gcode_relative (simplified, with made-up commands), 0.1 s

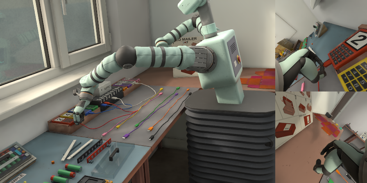R 375 -361 101, 4 -17 -98, -98 -19 -1, 9, tips 15 24 90, 14 55 91, 6 36 62. L 583 478 37, 6 6 -100, 16 -99 -5, 0, tips 13 -32 91, 16 -42 93, 5 -38 53. Base. Camera -238 1489 573, 43 -85 -30, -90 -42 -8

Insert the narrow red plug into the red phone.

T2 M100 (thumb) -0.9 2.1 3.0
T2 M100 (index) -1.0 -1.9 3.0
